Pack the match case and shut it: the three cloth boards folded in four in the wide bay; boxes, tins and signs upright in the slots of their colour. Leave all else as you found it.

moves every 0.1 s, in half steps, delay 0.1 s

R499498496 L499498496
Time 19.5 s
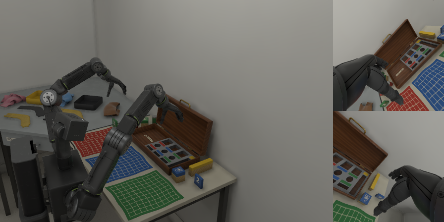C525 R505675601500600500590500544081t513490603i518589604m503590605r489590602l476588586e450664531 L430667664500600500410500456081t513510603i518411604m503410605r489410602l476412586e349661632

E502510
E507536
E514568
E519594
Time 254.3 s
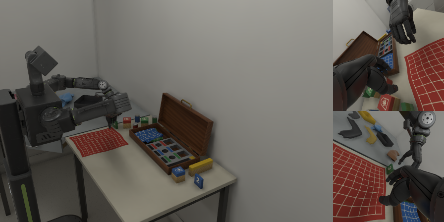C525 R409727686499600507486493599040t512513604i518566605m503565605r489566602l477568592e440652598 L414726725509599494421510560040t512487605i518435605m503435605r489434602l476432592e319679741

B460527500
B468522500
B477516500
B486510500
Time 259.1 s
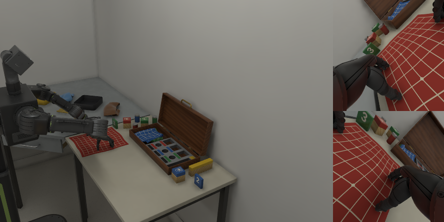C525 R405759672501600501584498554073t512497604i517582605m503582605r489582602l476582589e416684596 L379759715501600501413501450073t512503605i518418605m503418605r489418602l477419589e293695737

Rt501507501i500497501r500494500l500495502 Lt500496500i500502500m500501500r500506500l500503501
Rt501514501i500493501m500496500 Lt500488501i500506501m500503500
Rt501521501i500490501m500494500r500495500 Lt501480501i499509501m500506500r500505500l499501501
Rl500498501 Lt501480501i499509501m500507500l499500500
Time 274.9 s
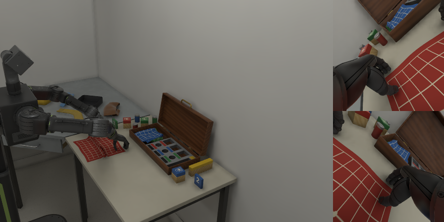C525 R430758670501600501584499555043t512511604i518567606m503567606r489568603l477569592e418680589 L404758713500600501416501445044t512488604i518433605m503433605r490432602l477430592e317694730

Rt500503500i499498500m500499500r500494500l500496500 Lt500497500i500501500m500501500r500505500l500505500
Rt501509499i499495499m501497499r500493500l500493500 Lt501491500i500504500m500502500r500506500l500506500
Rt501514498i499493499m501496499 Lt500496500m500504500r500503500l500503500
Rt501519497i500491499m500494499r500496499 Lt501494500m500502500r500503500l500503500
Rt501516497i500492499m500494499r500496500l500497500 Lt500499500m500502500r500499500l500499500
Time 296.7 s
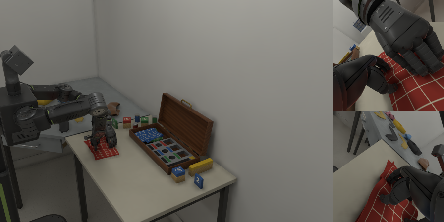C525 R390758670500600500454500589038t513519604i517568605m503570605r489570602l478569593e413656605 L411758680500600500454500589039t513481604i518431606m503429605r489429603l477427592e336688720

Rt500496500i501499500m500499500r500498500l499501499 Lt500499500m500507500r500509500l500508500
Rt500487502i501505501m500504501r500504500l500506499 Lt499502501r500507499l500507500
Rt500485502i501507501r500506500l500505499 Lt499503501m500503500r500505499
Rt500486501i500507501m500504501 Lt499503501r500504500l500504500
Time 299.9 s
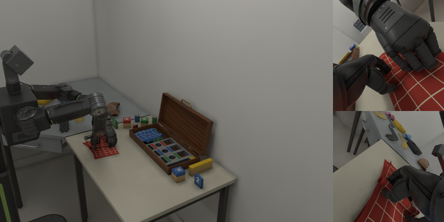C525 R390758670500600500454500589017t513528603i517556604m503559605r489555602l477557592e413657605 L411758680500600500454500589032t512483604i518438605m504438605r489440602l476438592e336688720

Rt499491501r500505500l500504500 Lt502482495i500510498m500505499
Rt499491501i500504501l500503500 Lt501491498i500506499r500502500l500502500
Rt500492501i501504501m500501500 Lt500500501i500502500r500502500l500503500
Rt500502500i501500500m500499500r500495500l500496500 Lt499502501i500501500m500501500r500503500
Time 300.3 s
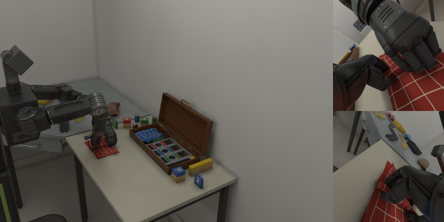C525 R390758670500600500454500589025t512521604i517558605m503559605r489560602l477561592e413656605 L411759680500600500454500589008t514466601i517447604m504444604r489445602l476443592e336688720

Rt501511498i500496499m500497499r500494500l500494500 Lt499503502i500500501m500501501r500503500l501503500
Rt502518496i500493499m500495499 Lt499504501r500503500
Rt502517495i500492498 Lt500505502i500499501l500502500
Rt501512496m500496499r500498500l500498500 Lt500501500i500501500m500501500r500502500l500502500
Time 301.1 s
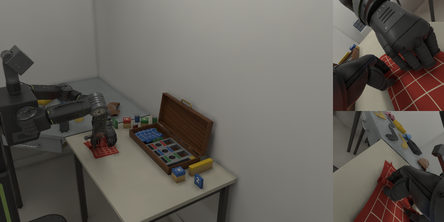C525 R390759670500600500454500589005t513536601i518552604m503554604r489552602l477554592e413657605 L411758680500600500454500589010t513470603i517448605m504446604r489450602l477448592e336688720

Lt501490496l500501500
Rl500498500 Li500505499
Rt501507498i500494498m500498500r500498500 Ll500501500
Rt501508498l500498500 Lt501492497i499506499r500501500l500501500
Lm500502500
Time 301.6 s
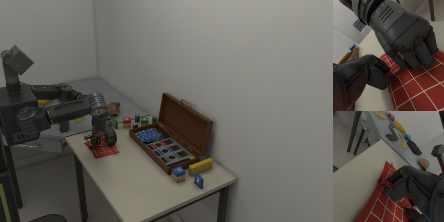C525 R390758670500600500454500589003t513536601i517551604m503552604r489550603l476552592e413657605 L411759680500600500454500589002t514464601i518451604m504450604r489451602l477450592e336688720

Rt501508497i500493498m500497499r500498499 Lt501491497r500502500l500501500
Rt501508497l500499500 Li500506498l500502500
Lt501490497i500507498m500502500r500502500
Lt501490496m500503499
Rm500497499r500498500l500499500 Lr500502500l500501500
Rt501509496 Lt501489496l500501500
Li500508497
hold
Lm500503499
hold
L498502499l500501500
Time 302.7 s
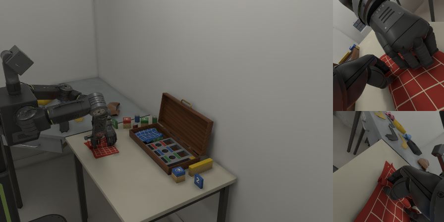C525 R390758670500600500454500589003t513536602i517551604m503552604r489549603l476550592e413657605 L411758680500600500454500589001t514464602i518451605m503451604r489454603l477453592e336688720

R498496499i500492498 L498496499r500502499
R498490499 L498490499
R498484499m501496499 L498484499
R498480499l500499500 L498480499i499509497
R498478499 L497478498
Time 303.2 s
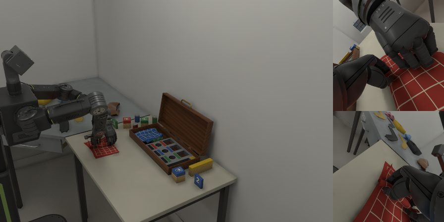C525 R391757670500600500454500589002t513536602i518551605m503550604r489548603l476550592e413655605 L411757680500600500454500589000t514464602i518451605m503451604r489455602l477454592e336687720

R498478499t501510496i499492497r500498500 L498478499
R498478499 L498478499t501489495m500504499
R498480499 L498480499e504488501
R498480499 L498480499e501484503
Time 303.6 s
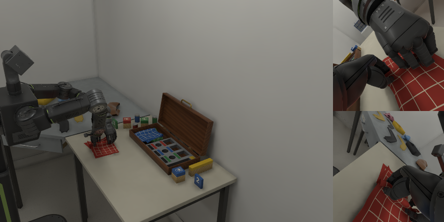C525 R390754670500600500454500589002t513536602i517551605m504550604r489547603l476549592e413652605 L411754680500600500454500589000t514464603i517451605m503451605r489455602l477454592e335685721

R499478497 L497478498t501488495
R498472496500498500500 L495470497
R496462495 L493462496500498500500
R493458493500496500500 L491456496
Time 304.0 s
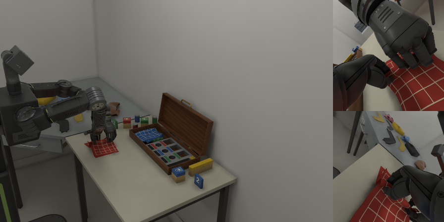C525 R391750669500600500454500589002t513536602i517551605m504550604r489547603l476549592e412649604 L411750680500600500454500589000t514464603i517451605m503451605r489455602l477454592e335682722

R492454495500496500500 L491454496500496500500
R490454493500494500500 L489454495500496500500
R492454495 L489454495500494500500
R493454493500496500500 L491454496e491468511
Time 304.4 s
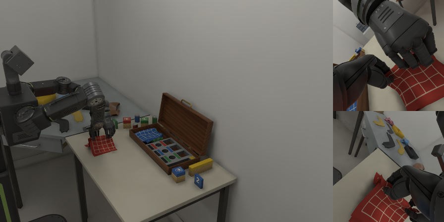C525 R389742669500600500452500588002t513536602i517551605m504550604r489547603l476549592e410642603 L409742679500600500452500588000t514464603i517451605m503451605r489455602l477454592e334678724

R493454493500496500500 L491452496500496500500e492468509
R491452492500496500500 L489450495500496500500e492468509
R491450492500496500500 L489450495500496500500e489470510
R491448492499496502500e488466482 L489450495500496500500e490470508
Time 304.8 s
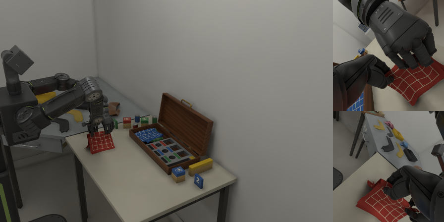C525 R388735668500600500450500587002t513536602i517551605m504550604r489547603l476549592e408635601 L408735679500600500450500586000t514464603i517451605m503451605r489455602l477454592e332672726

R491448492499496502500e487466480 L489448495500496500500e491470506
R491448492500496500500e486466481 L489448495e491470506
R491448492500496500500e482464484 L489448495500496500500
R491448492500496500500 L489448495
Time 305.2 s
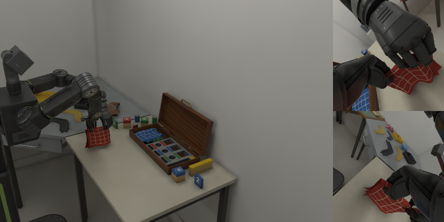C525 R387726666500600500448500585002t513536602i517551605m504550604r489547603l476549592e406629598 L406726678500600500448500585000t514464603i517451605m503451605r489455602l477454592e330667728

R491448492500496500500 L490446493499496502500
R493448493500496500500 L490446493
R493450493 L492450495500496500500
R494464494 L492464497
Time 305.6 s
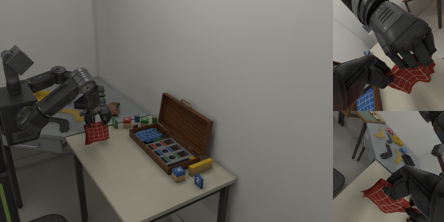C525 R386718665500600500446500584002t513536602i517551605m504550604r489547603l476549592e402622595 L405718677500600500446500584000t514464603i517451605m503451605r489455602l477454592e328662729

R496480495500498500500
hold
R498498499
hold
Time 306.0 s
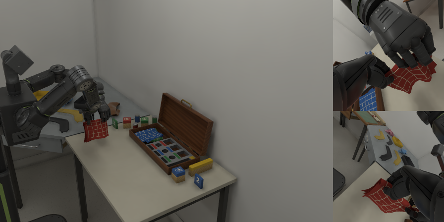C525 R386714665500600500445500584002t513536602i517551605m504550604r489547603l476549592e400619593 L404714677500600500445500584000t514464603i517451605m503451605r489455602l477454592e327660729

hold
hold
hold
hold
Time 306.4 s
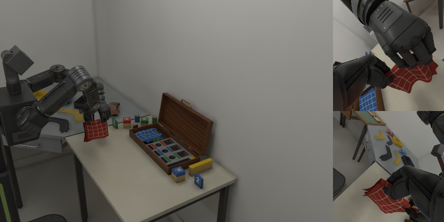C525 R386714665500600500445500584002t513536602i517551605m504550604r489547603l476549592e400619593 L404714677500600500445500584000t514464603i517451605m503451605r489455602l477454592e327660729

hold
hold
hold
hold
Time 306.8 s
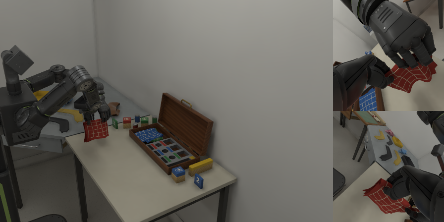C525 R386714665500600500445500584002t513536602i517551605m504550604r489547603l476549592e400619593 L404714677500600500445500584000t514464603i517451605m503451605r489455602l477454592e327660729

hold
hold
B505497500
B513491500
B522484500
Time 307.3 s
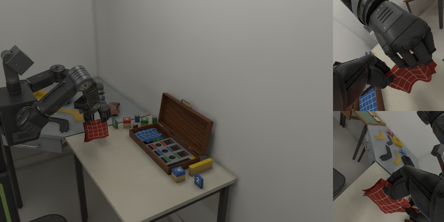C525 R386714665500600500445500584002t513536602i517551605m504550604r489547603l476549592e401619593 L405714677500600500445500584000t514464603i517451605m503451605r489455602l477454592e328660729

B531478500
L506502494 B539473500
B545470501
B549467501
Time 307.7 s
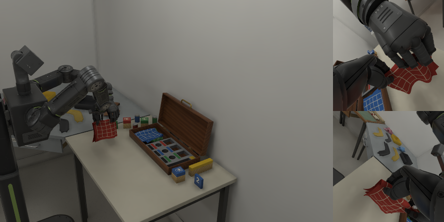C525 R405715664500600500445500584002t513536602i517551605m504550604r489547603l476549592e423620593 L423715677500600500445500584000t514464603i517451605m503451605r489455602l477454592e350660729

B551465500
B552464500
B551464500
B549466500
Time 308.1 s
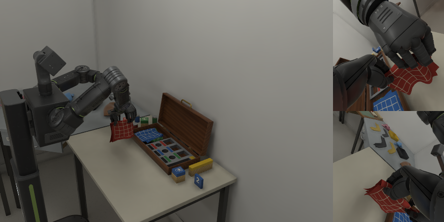C525 R431714664500600500445500584002t513536602i517551605m504550604r489547603l476549592e449619592 L450715676500600500445500584000t514464603i517451605m503451605r489455602l477454592e376660728

B545469500
B539473501
B531478501
B522485500
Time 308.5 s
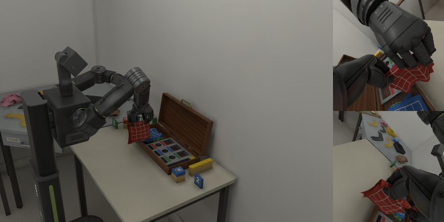C525 R452715663500600500445500583002t513536602i517551605m504550604r489547603l476549592e466619591 L471715676500600500445500584000t514464603i517451605m503451605r489455602l477454592e393660728

B513491500
hold
hold
hold
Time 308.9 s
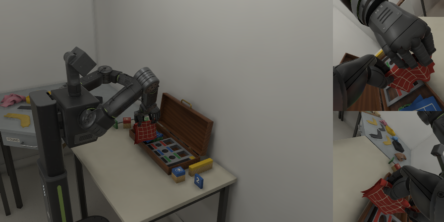C525 R460714663500600500445500583002t513536602i517551605m504550604r489547603l476549592e474619591 L479715675500600500445500584000t514464603i517451605m503451605r489455602l477454592e401659728

hold
hold
hold
hold
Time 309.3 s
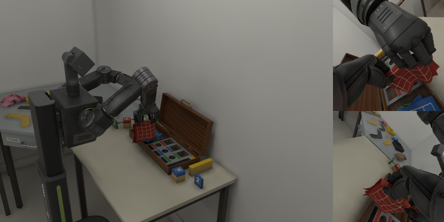C525 R460714663500600500445500583002t513536602i517551605m504550604r489547603l476549592e474619591 L478715676500600500445500584000t514464603i517451605m503451605r489455602l477454592e401660727

hold
hold
hold
hold
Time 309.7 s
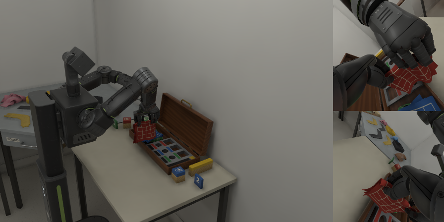C525 R459714663500600500445500583002t513536602i517551605m504550604r489547603l476549592e474619591 L478714676500600500445500584000t514464603i517451605m503451605r489455602l477454592e401660727

hold
hold
hold
hold
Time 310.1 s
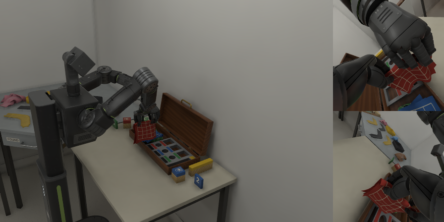C525 R459714663500600500445500583002t513536602i517551605m504550604r489547603l476549592e474619591 L478714676500600500445500584000t514464603i517451605m503451605r489455602l477454592e401660727

hold
hold
R521504497 L521504497
R543510497e525528488 L543510497
